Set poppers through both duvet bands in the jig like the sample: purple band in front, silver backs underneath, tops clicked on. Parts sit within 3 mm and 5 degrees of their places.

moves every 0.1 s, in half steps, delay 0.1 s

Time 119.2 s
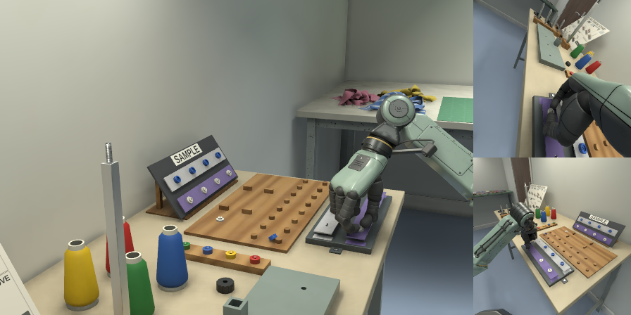C516 R557610493500600500419500441004t522537629i525568631m508553580r487550571e644595478

R500496500t500499500
R497492499t500498500i500502500m500500501
R493484499t500496500i499508500m500500504r500499504
R484476499t500494500i498511500m500500507r500499506
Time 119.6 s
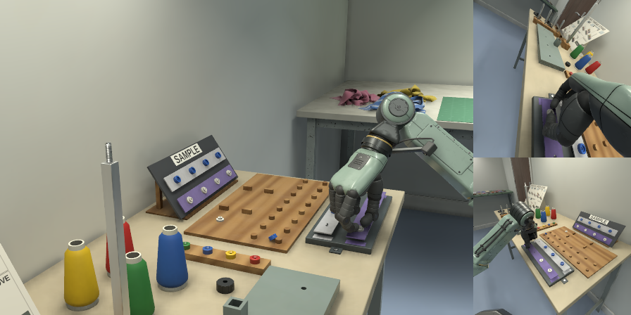C516 R557609493500600500419500441007t522535629i525570631m508552581r487550571e644595479

R463478499495496496500t500492502i498512500m500500507r500499506
R444488500491492491500t500495500r500500504
R427496502486490487500t500499499i500503499r500500503
R420498502484486486500t500502499m500500501
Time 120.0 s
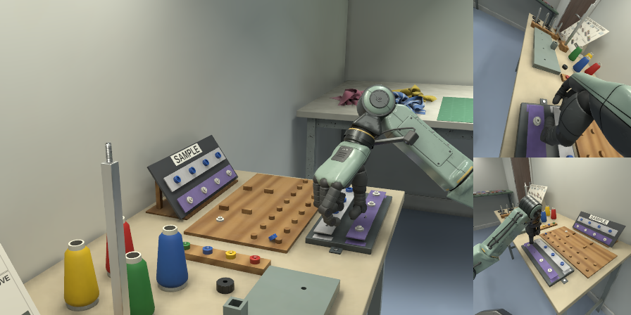C516 R548606492505600495422501438021t522528630i523582631m508552588r487549578e634592483

R421498501484486486500
R428498500484488486500m500500501
R432500499485488488500
R439500500485490490500
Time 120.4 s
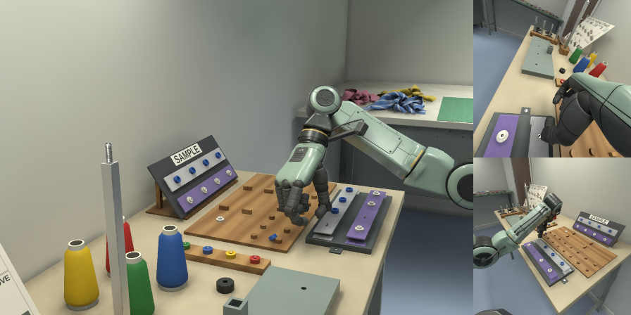C516 R532605492518597484429502430019t522530629i523582630m508552589r487549580e614583491

R444500500488490490500
R445502502491492491500
R448506500491492491500
R453508500492494493500
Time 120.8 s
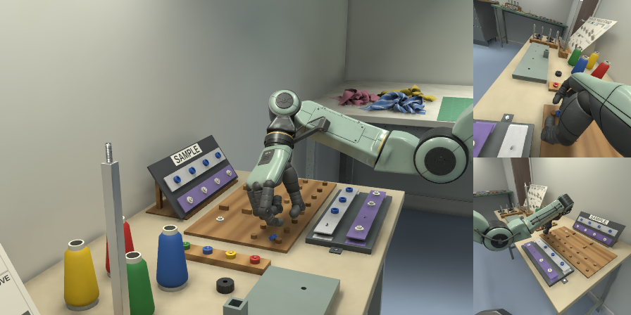C516 R518606492530593476435501424018t522530629i523582630m508552589r487549580e595567498

R464514501494496497500
R479518499495496498500
R493514499
hold
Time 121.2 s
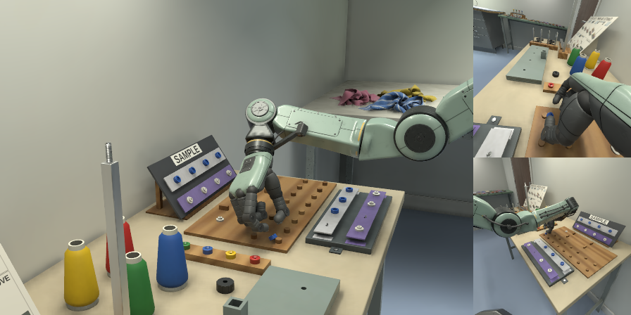C516 R513609491533590473438499422018t522530629i523582630m508552589r487549580e588559500

hold
hold
hold
R500512500t500502500i500498501
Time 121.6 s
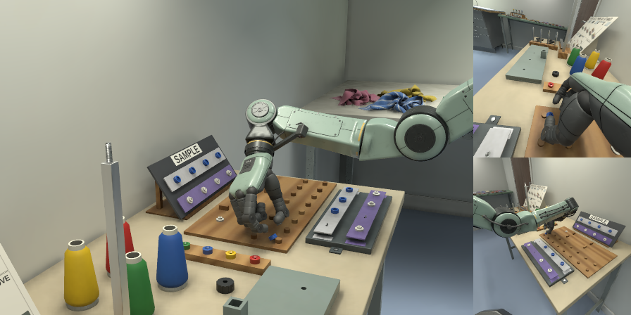C516 R513609491532591473438499422018t522530629i523582630m508552589r487549580e589560500

R500522500t500505500i500495501
R502522499i500495500
R500516500i500494500
R500512500t500502500i501494500
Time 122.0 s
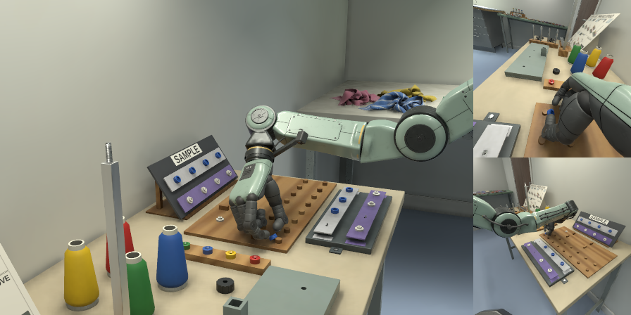C516 R513613491532591473438499422011t522534629i523577631m508552589r487549580e589560500

Rt500502500i501495500
Rt500502500i501494500
R500500500t500503500i500495500
Rt500503500i500495500
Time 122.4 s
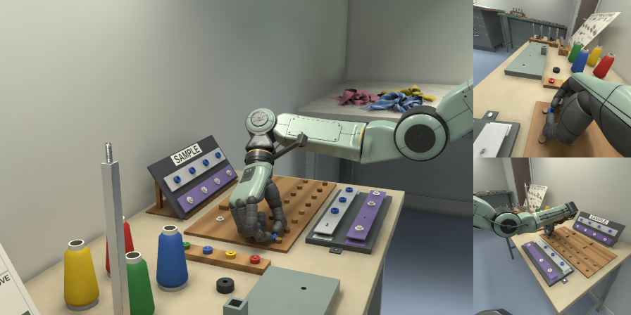C516 R513614491532591473438499422006t522537629i524571631m508552589r487549580e589560500

Rt500504500
Rt500501499i500498499m500500499r500500499
Rt500501498i500497498m500500496r500500497
R500500500i501497498r500500496
R500490500t501504498i501496498m500500496
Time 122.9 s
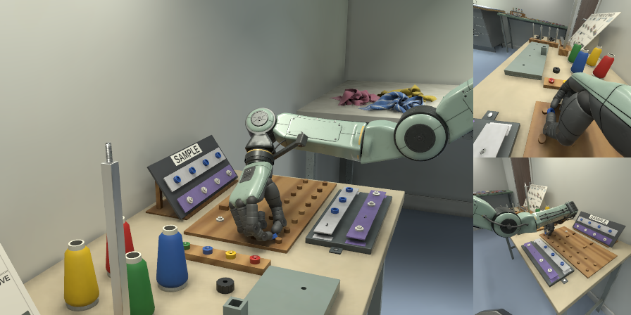C516 R513614491532591473438499422004t522537629i524568631m508552587r487549578e589560500

R503476501t501503499i501496499m500500496r500500497
R513470502505502504500t500503499r500501497
R521470505509504509500
R528472506513504511500
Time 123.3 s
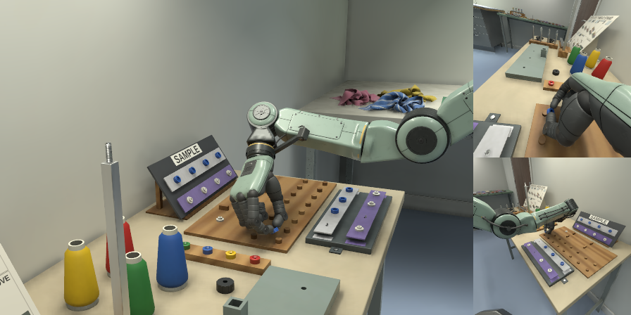C516 R514610492531592475437500422004t522537629i525568631m508553583r487549574e591562499

R535480506515506515500
R539492506516506517500
R545498508517506516500
R549498511519508519500i500496498m500500499
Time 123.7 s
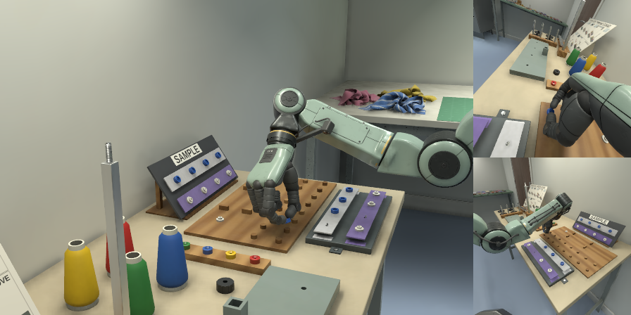C516 R521606494519597484434501425004t522537629i525568631m508552582r487550573e602574495

R551498512522508520500t501504499r500500499
R553500511523508522500m500500498
R555500510523508522500r499501498
R555502510522508520500
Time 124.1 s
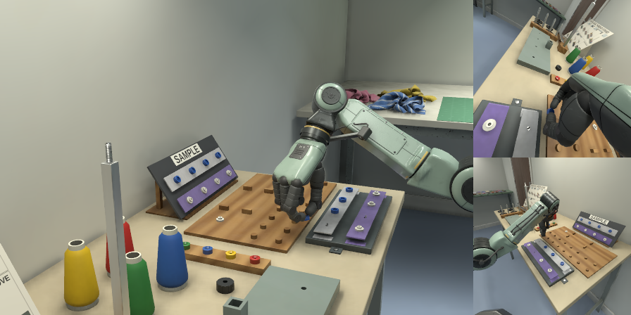C516 R532605497500600502428501431004t522537629i524568631m508553581r487550572e622587487

R550506510518506518500
R538512507513504511500
R521512505508502507500
R508508503
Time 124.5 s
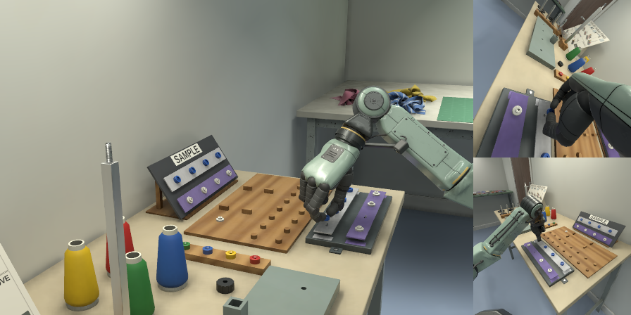C516 R541606499489598513425500434004t522537629i524568631m508552580r486551571e633592483

Rt500503498r500499501
Ri501497498m500500501
hold
Rr500500501
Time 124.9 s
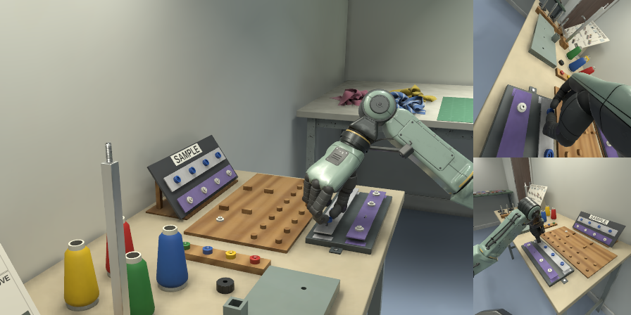C516 R542607500487598515425500434004t522537629i524568631m508552580r486550572e635593482

hold
hold
R497504499
R497508499
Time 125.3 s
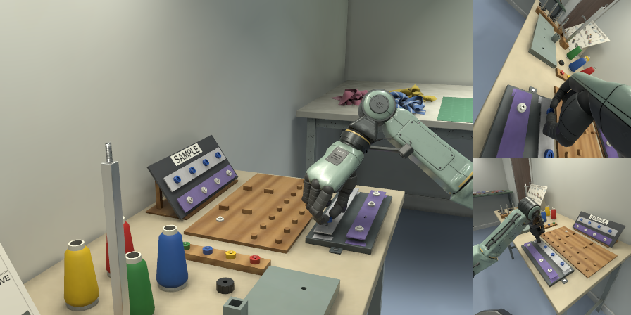C516 R542607500487598515425500434004t522537629i525568631m508552581r486550573e635593482

R497508499
R498508501
R500506500
R500506500
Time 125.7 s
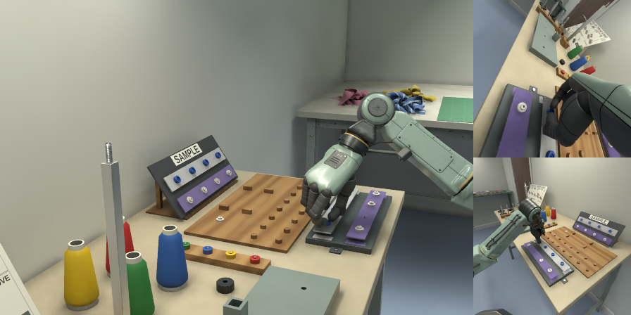C516 R541609500487598515425500434004t522537629i525568631m508552581r486550573e636593482

hold
hold
hold
Rt500502500i500497499m500500501
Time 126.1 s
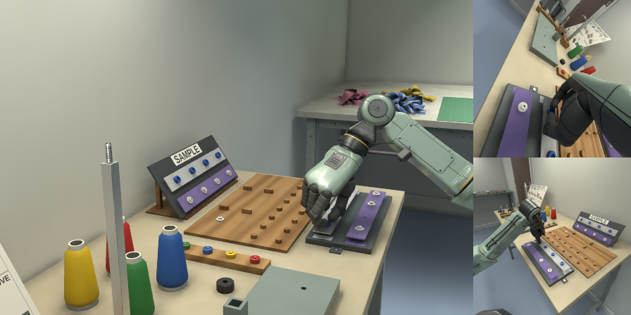C516 R541610500487598515425500434004t522537629i525568631m508552581r486550573e636593481

R500504500t500501500i500499500
R500502500t500499500i500501500m500500499
Rm500500499
R500498500t500499500i500501500
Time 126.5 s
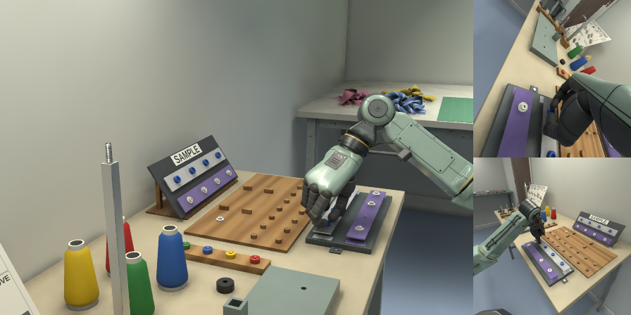C516 R541610500487598515425500434005t522537629i525569631m508552581r486550573e636593481

R500492500t500498500i500502500
R493484504t500497500i499504500m500500501r500500501
R481478508t500495500i499509499m500500505r500499504
R460482514499500498500t500492501i498511499m500500506r500499505
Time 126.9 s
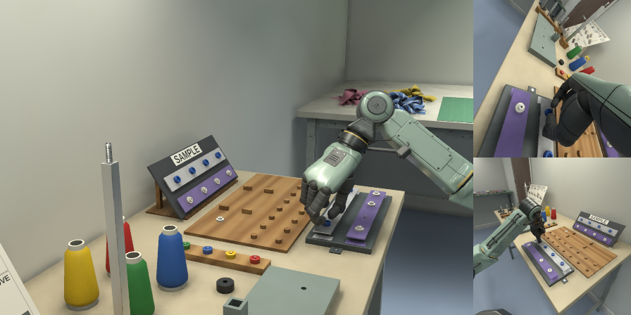C516 R541607500487598515425500434009t522534629i524572631m508552581r486550573e635593482

R440490520496500497500t500494500i499509499m500500506r501499505
R421496526494500497500t500498500i499505500
R410498531494502497500m500500502
R406498531493502495500t500502500r500500501
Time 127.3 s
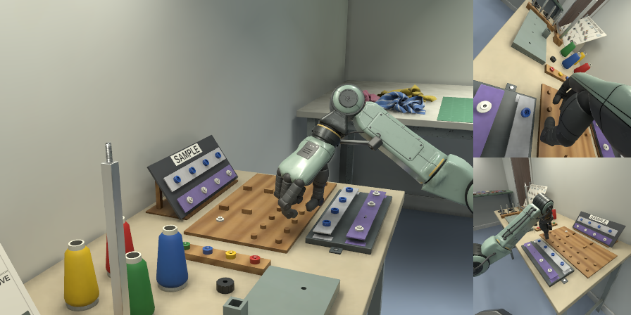C516 R526606505490599512425500434020t522528629i523582630m508552588r487548579e623587488

R408498530493500495500m500500501
R412496530494500497500
R420498528494500497500
R427498525494500497500
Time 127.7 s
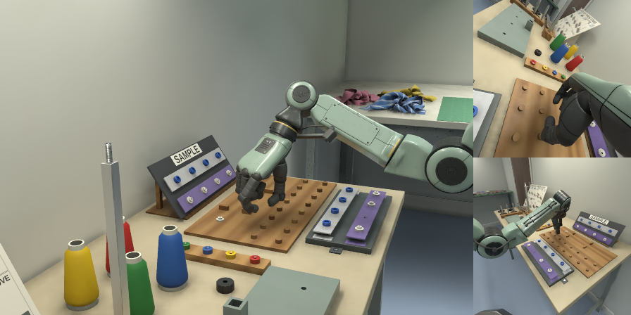C516 R507605511496600506425501434019t522529629i523582630m508552589r487548579e605575496

R434498521496500497500
R439500521497500499500
R444504518497500499500
R452510516497500499500
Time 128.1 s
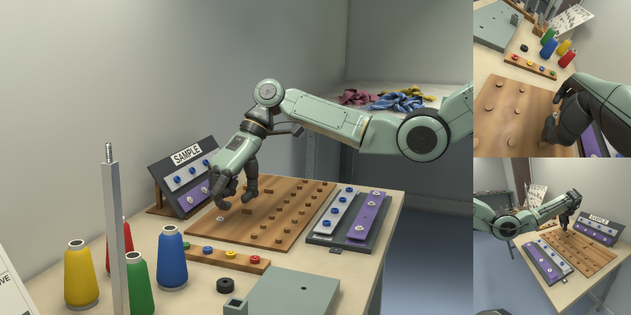C516 R492606516499600502425501434019t522529629i523582630m508552589r487548579e591561502

R457516513
R472522510498502501500
R487524505
R496516502
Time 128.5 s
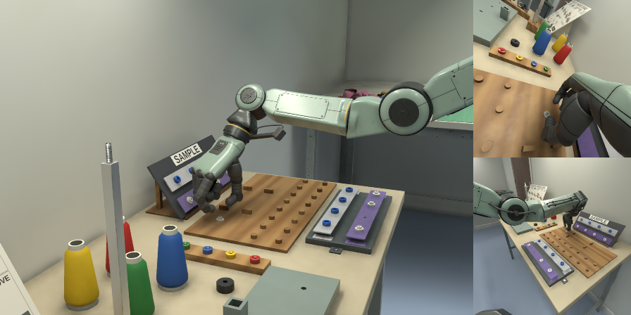C516 R485610519501600500424500434019t522529629i523582630m508552589r487548579e582548506

hold
hold
hold
hold
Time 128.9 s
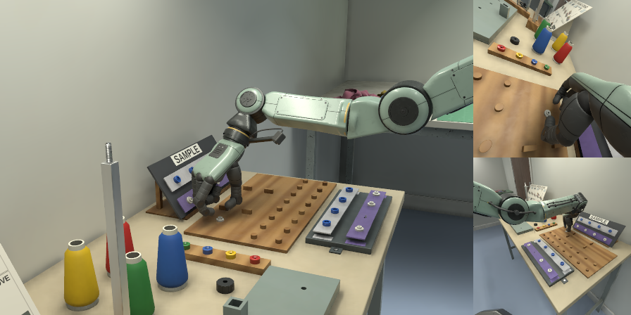C516 R485611519500600500424500435019t522529629i523582630m508552589r487548579e582548506

R499512498t500503500i500497500
R499522498t501505500i501495500
R499520498
R500516500t500503500i500495500
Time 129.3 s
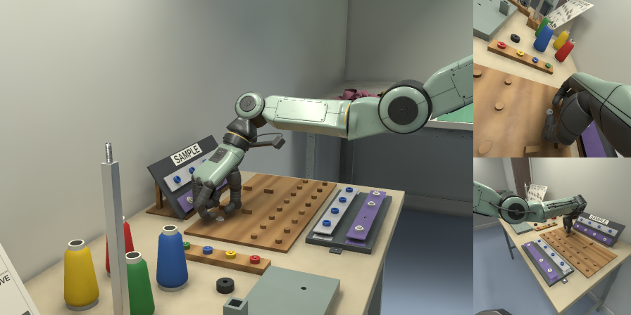C516 R485614518500600500424500435014t522533629i523579630m508552589r487548579e582547506

R500512500t500502500i500495500
hold
Rt500502500i501495500
Rt500503500i501495500
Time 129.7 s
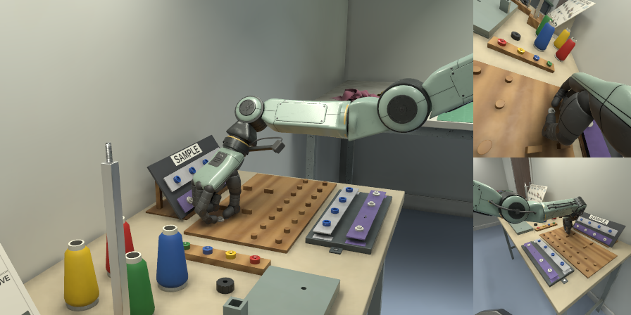C516 R484616518500600500424500435008t522536629i524574630m508552589r487548579e581547506

Rt500503500i501495500
Rt500504500i500495500
Rt500500499i500498500
Rt500501499i500498499m500500499r500500499
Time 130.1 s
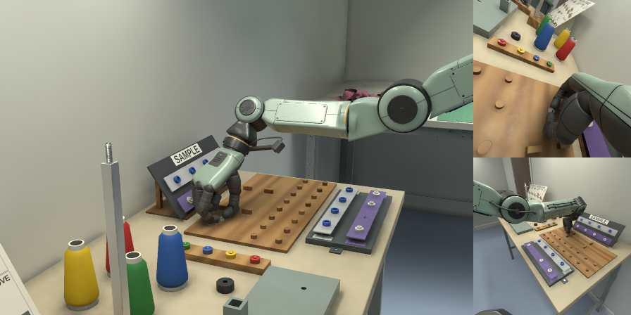C516 R484616518500600500424500435003t522538629i524569631m508552589r487548579e581547506

R500500500m500500497r500500497
R500488500t500503499i501497499m500500496r500500496
R502474499m500500496
R511460499m500500497r500501497
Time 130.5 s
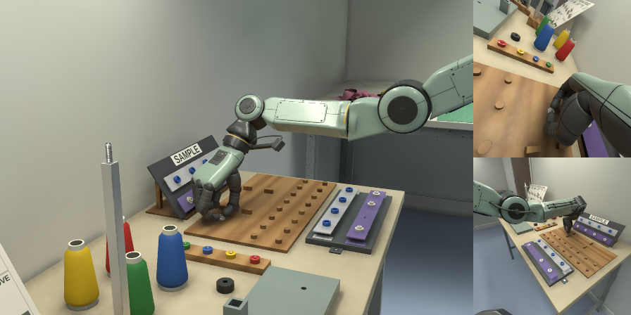C516 R484614518500600500424500435003t522538629i525568631m508552586r487549576e582547506

R521454498500502500500m500500497
R538466496500504500500r500501498
R554484495499504498500
R563494494499504498500
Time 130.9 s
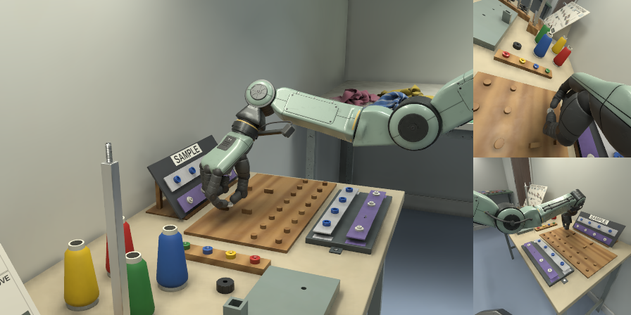C516 R491606518499600501423500436003t522538629i525568631m508552583r487550574e587556504

R569498493499506498500i500497498
R578500493499508498500t500504499m500500499r500500499
R587500493499508498500i500496498m500501498
R595502491499508498500r500500498
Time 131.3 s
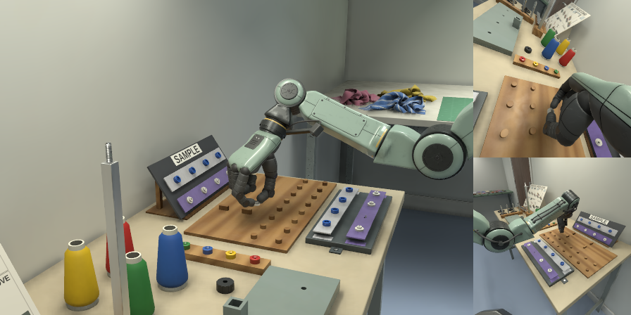C516 R509605516499600500420500441003t522538629i524568631m508553581r487550573e603573500

R601502490499510498500
R604502491499510498500
R605502490499510498500
R607502489498510496500
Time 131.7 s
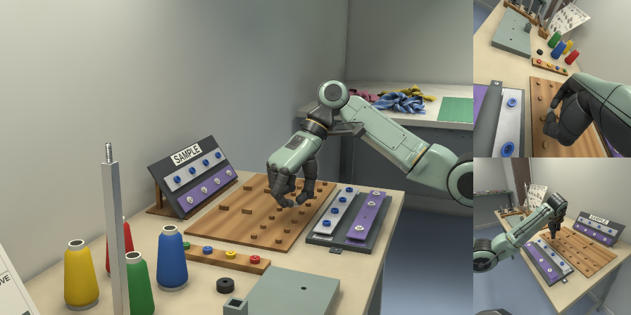C516 R529605514499600501416499446003t522538629i524568631m508553581r487550571e617583495

R607502489498510496500
R604502491499508498500
R599502491499508498500
R584504492498506496500
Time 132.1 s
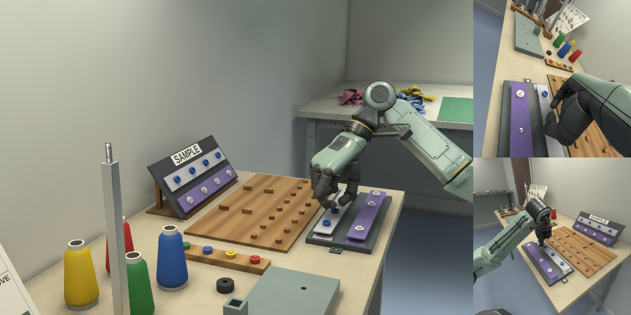C516 R554605511499600500412499453003t522538629i524568631m508553581r487550571e638593486

R566508492500504496500
R543514496501502497500
R524516499
R511510499
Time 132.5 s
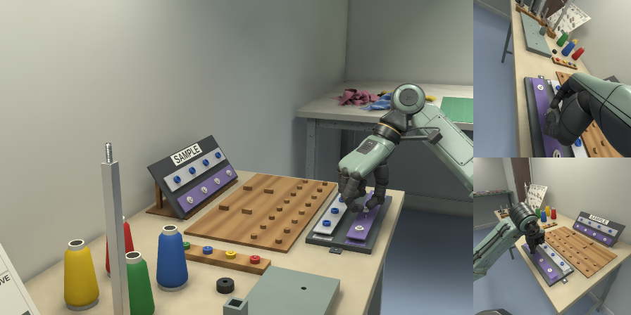C516 R565607510499600500411500455003t522538629i524568631m508553581r487550571e645595482

R503504501499500498500t500503499r500500501
Rm500499501
hold
Rt500504498r500500501
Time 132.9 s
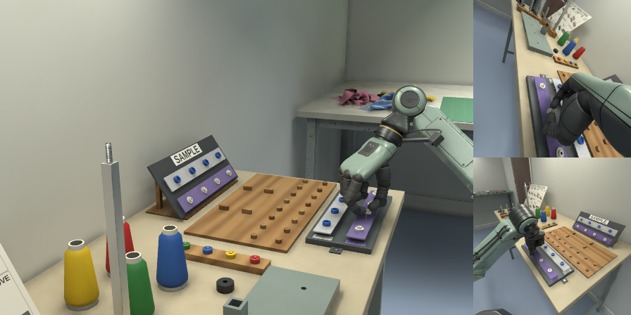C516 R565608510500600500411500455003t522538630i524568631m508553581r487550572e646595481

hold
hold
R497504499
R497508499
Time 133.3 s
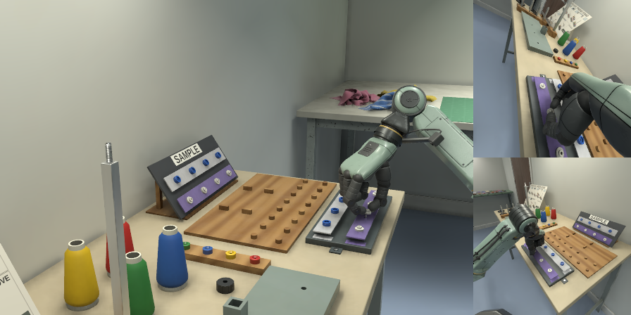C516 R565608510500600500411500455003t522538629i524568631m508552581r487550573e646595481

R498508501
R500508500
R500506500
R500506500
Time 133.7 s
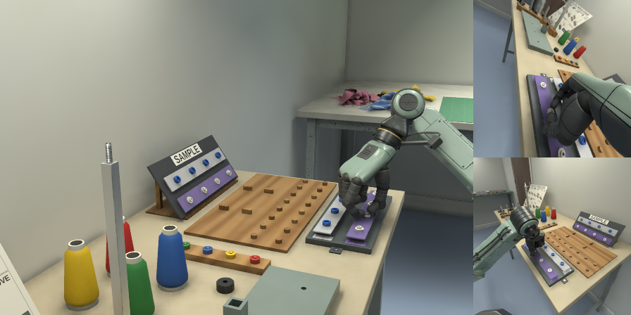C516 R565610510500600500411500455003t522538629i524568631m508552581r487550573e647595481

hold
hold
R500502500t500503499i500498499
Rt500501500i500499500
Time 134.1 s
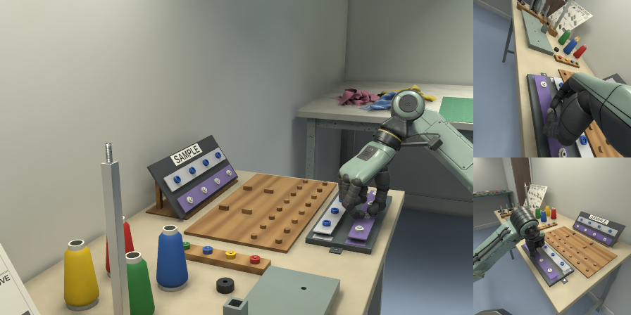C516 R565610510500600500411500455003t522538629i524568631m508552581r487550573e647595481

Rt500499500i500501500
R500500500
R500496500t500498500i500501500
R500492500t500498500i500502500
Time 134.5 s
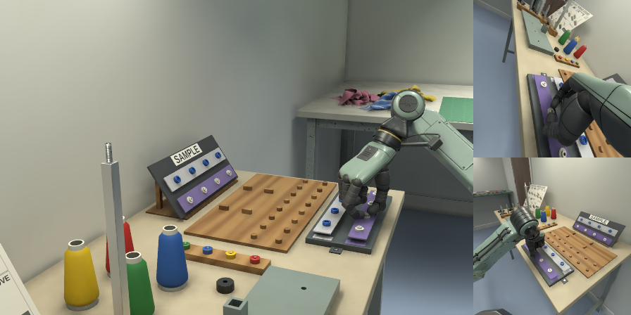C516 R565610510500600500411500455004t522537629i524569631m508552581r487550573e647595481

R500482500t500496500i499507500m500500504r500499503
R500476500t500496500i499508500m500500506r500499505
R500482500t500498500m499500506r500499505
Rt500501500m499500504r500500504
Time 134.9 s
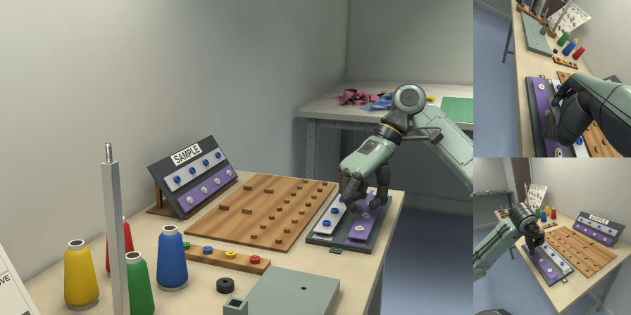C516 R565606510500600500411500455011t522533629i524576631m508552586r487549576e646595482

hold
hold
R494498488500508500500t500503500i500496500m500500501
R488496472500516500500t500505500i501494500
R484496461500522500500
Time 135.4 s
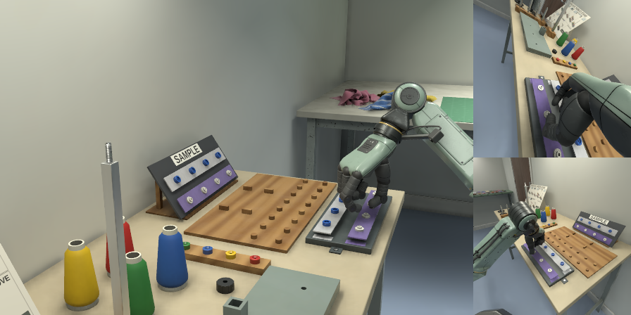C516 R564606509500600500410500457010t522535629i523577631m508552589r487549579e646595481

R480496454501528502500i501494499
R479496452501532502500i500494500
R483498455498530501500t500501500i500494500
R486502464498524501500t500503500i501495500
